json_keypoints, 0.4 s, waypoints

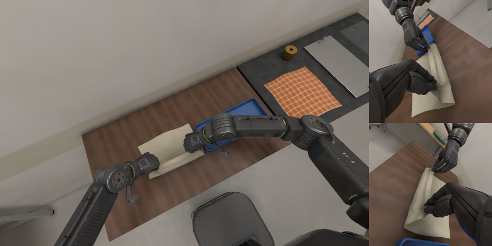R 473 47 53, 0 0 -100, 27 96 0, 0, tips 13 35 105, 18 43 106, 3 40 106, -11 38 102, -23 40 92. L 475 212 54, 0 -1 -100, -24 97 -1, 0, tips 12 -34 105, 19 -43 106, 3 -39 106, -11 -39 102, -23 -40 92. Base. Camera 331 117 720, 36 -12 -92, -43 -90 -5
{"right": {"points": [474.0, 47.6, 172.9, 470.8, 37.8, 52.9, 476.1, 57.1, 52.9], "thumb": [12.5, 34.8, 104.6], "index": [18.2, 42.7, 105.7], "middle": [3.4, 40.0, 105.9], "ring": [-10.6, 38.1, 101.8], "little": [-22.9, 40.0, 92.0]}, "left": {"points": [474.9, 213.2, 174.1, 472.3, 222.0, 54.0, 477.2, 202.6, 54.2], "thumb": [12.1, -33.9, 104.6], "index": [18.6, -43.0, 105.8], "middle": [2.9, -39.3, 106.1], "ring": [-10.6, -38.5, 102.2], "little": [-22.7, -39.6, 91.8]}, "base": [0.0, 0.0, 0.000]}

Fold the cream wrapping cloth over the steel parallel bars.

{"right": {"points": [491.5, 44.0, 154.9, 488.8, 34.0, 34.9, 494.3, 53.8, 34.9], "thumb": [14.6, 45.7, 98.6], "index": [17.2, 40.7, 103.7], "middle": [3.4, 42.9, 103.9], "ring": [-11.6, 48.1, 102.8], "little": [-24.9, 49.0, 93.0]}, "left": {"points": [492.7, 216.8, 156.3, 490.8, 225.7, 36.2, 495.7, 206.3, 36.4], "thumb": [14.1, -45.9, 98.6], "index": [17.6, -39.0, 102.8], "middle": [2.9, -44.3, 105.0], "ring": [-11.6, -48.5, 103.2], "little": [-23.7, -46.6, 92.8]}, "base": [0.1, 0.1, 0.000]}
